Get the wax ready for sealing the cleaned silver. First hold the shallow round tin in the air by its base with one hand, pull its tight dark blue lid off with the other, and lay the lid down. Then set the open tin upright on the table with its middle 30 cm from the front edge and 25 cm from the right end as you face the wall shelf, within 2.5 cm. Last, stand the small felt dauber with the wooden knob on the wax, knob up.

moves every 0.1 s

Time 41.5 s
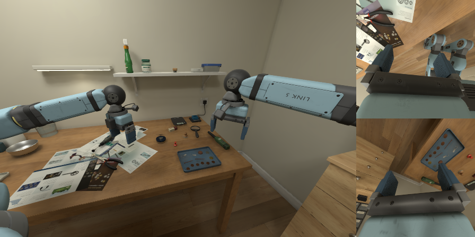C524 R546559345500600500415500552094e612524272 L442572359500600500585500448094e351545323

hold
R497503503500503503500 L502502505
R491508509499508509500 L505505512500501500500
R488512513498510512500 L508509523500503500500
R487512513498511513500 L511512533500504500500
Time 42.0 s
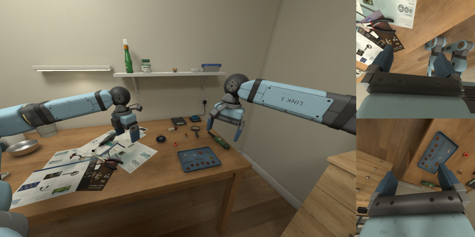C524 R542562349486599499422490562094e612529273 L445575366500600500584500445094e353543326

R487511513499512513500 L514514540500505500500
R487511513499512513500 L516515543500505500500
R488511514499511514500 L516516545501505500500
R488511514499511514500 L516517546501505500500e526489524
R487511513498512513500 L517516546500505500500
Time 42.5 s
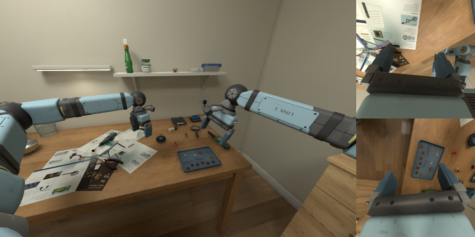C524 R535568357461592503443474578094e611540275 L454583390500600499578500437094e366538339

R487510513498511513500 L517515546501506500500
R487511514499511513500 L516518546501506500500
R487511514499512513500 L516518546501505500500
R488510514499512513500 L517518546501505500500e535499522
R488510514499511513500 L516520545501505499500e535500520
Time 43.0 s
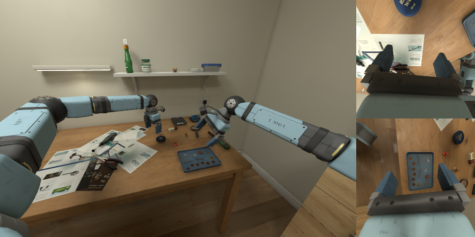C524 R528574365441580512470465589094e609552277 L463593416500600500571500429094e384537352

R488510514499511514500 L515523543500505499500
R488510514498512514500 L515527541500506500500
R488510515498512513500 L513529534501505500500
R489510515499511513500 L509530524501504500500
R488509514499511513500 L504526514501503500500
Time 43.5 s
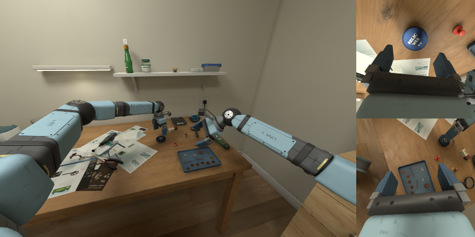C524 R521580373426563524500464593094e606564277 L470609433500600499564500423094e403543360

R489509514499511512500 L502520505501502500500
R492507510499508509500 L500511501e503500501
L500504500e501497500
hold
L500500499500501500500
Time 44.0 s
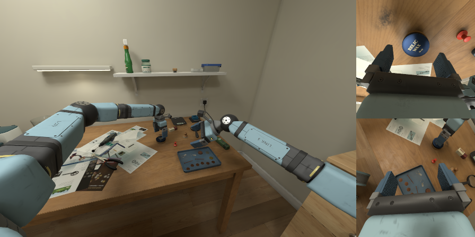C524 R519582377423555531512465593094e604570277 L470613434500600500563500422094e406545361

hold
L500500500500500500500
L500504500
L500511500
L499518500
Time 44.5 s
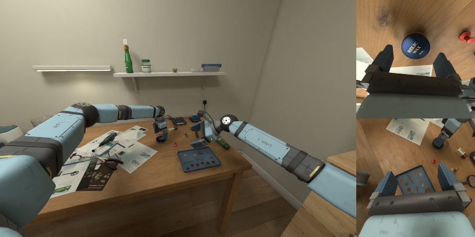C524 R519582377423555531512465593094e604570277 L470616434500600500563500422094e406546361

L499521500
L500519499
L500513499
L499507500
hold
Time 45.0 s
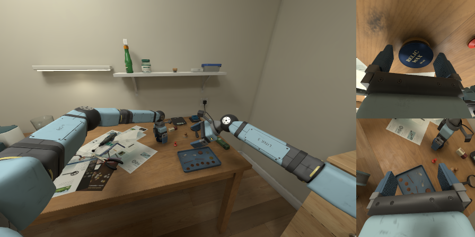C524 R519582377423555531512465593094e604570277 L470624434500600500563500422094e406550361

L500500500
L500500500500500500460
L500500500500500500460
L500500500500500500460
L500500500500500500460
L500500500500500500460
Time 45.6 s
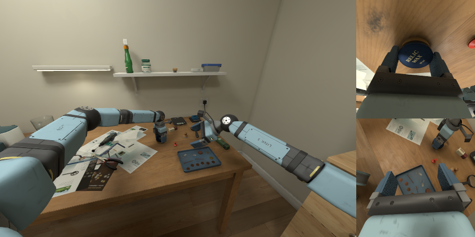C524 R519582377423555531512465593094e604570277 L470624434500600500563500422071e407550361

L500500500500500500490
R499501502500502502500 L500498500500500500490
R494505507500506507500 L500490500500500500490
R490509513499510511500 L500481500
R489510515498512513500 L501470499498501498500e495488498
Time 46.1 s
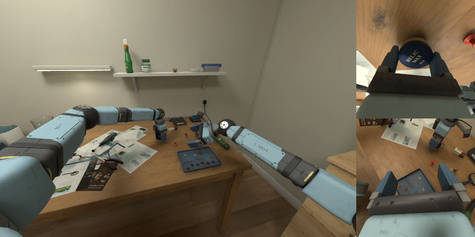C524 R516585381420546539526469591094e603574277 L470618434500600500563500422071e406548361

R488510515498512514500 L504461497496503495500e495484498
R488510515499512515500 L509455492494503494500
R489510516499513514500 L514456486493504493500
R490509516499513514500 L522462478493504493500
R490510516499513514500 L528470472494504493500
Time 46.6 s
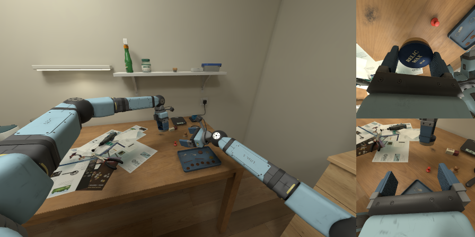C524 R510590390422525557554482582094e595585276 L478595426512599488556483419071e403541360

R490511516498512514500 L533480468494504493500e499494499
R490510516498512514500 L533489466493504493500e501496500
R490510515499512514500 L531494469494503493500e502501501
R492509512499511511500 L526497475495503494500e503501501
R495506507499506506500 L519498482496502496500e503502501
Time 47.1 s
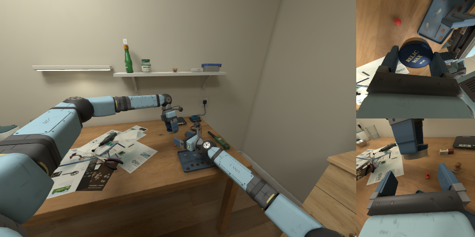C524 R505595398431510572572499569094e584595276 L494590409522595477548468418071e403540360

R499501502 L512499488498501498500e502503501
L505500494499501499500e500502500
Le500500500
hold
hold
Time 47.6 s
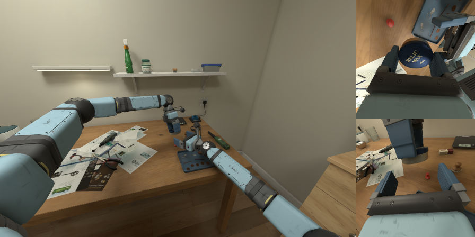C524 R505596398432509572573500569094e583596276 L496591407523594475546467418071e404541360

Re503498501
Re506492503
Re509486504
Re508485505
Re507486504
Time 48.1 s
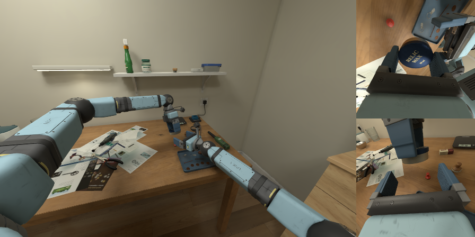C524 R505595398432509572573500569094e586591277 L496590407523594475546467418071e404541360

Re506487504
R500500500e505488503
R499500501e502490504
R494501506e491495505
R488501512500500501500e478500506
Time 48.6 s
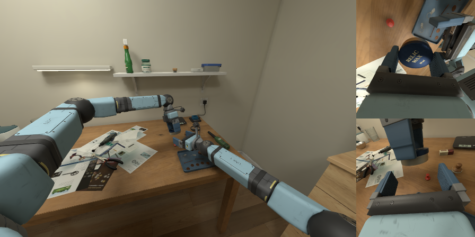C524 R503596400431509572573500569094e586585279 L496590407523594475547467418071e404541360

R482501518e466501508
R480502521e458500509
R483502517e463499507
R489501511500501500500e474498504 L500499500
R495501505
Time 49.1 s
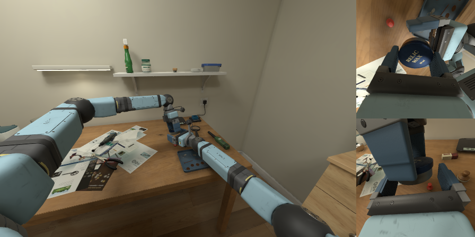C524 R495597408432508573573500569094e568585283 L496590407523594475546467418071e404541360

R498500502
hold
R500499500500500500460
R500500499500500500460
R500500499500500500460
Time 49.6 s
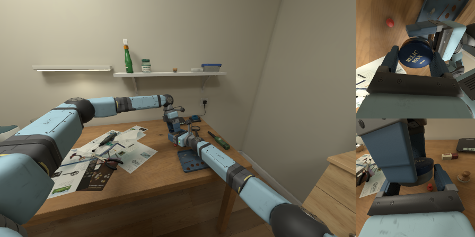C524 R495597409432508573573500568068e566585284 L496590407523594475546467418071e404541360

R500500500500500500460
R500500500500500500490
R500500500500500500490
R500500500500500500490 L500499500
L499494501
L497489503
L496484504
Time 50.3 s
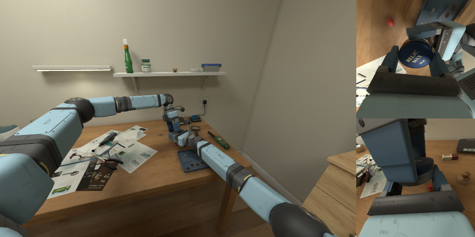C524 R495596409432508573573501568066e566585284 L495588408523594475547467418071e404540360

L496484504
L497487504
L497488503
L498493501
hold
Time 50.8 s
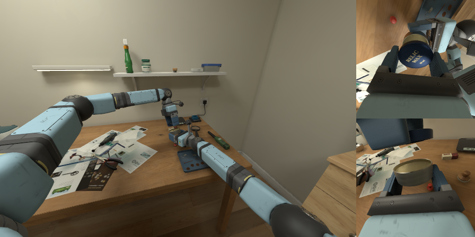C524 R495597409432508573573500568066e566585284 L494581409523594475547467418071e403538360

L500500500
hold
L499500501
L494500507501499501500e499496499
L486501515502497503500
L477501524504496504500
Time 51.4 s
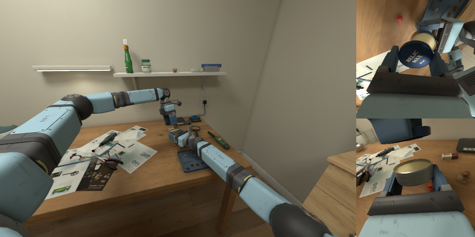C524 R495597409432508573573500568066e566585284 L489582414521595478550470419071e403537360

L470503531505496505500
L466510534505495507500e500500500
L466520534506494508500e502500501
L472532529506494507500
L479543521506494507500
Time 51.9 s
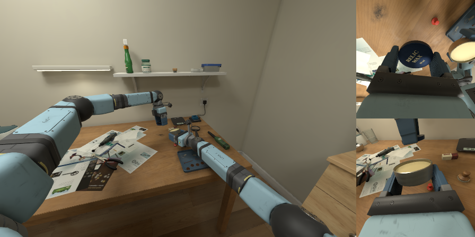C524 R495597409432508573573500568066e566585284 L473593432511599489561485422071e403539360

L488550513506494507500
L495552506506494507500e505513502
L498551502506495507500
L499546500505496505500
L500538500
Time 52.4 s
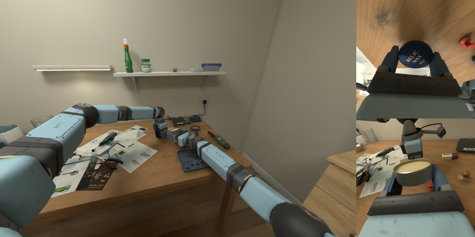C524 R495596409432508573573500568066e567585284 L470619434500600500569500427071e406547361

L500529500501500501500
L500519500
L500512500500500500511
L500506500e502498500
Le501498500
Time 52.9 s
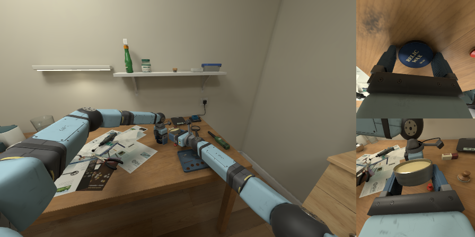C524 R495597409432508573573500568066e567585284 L470628434500600500569500427082e408551362

hold
hold
hold
L500492500
L500482500
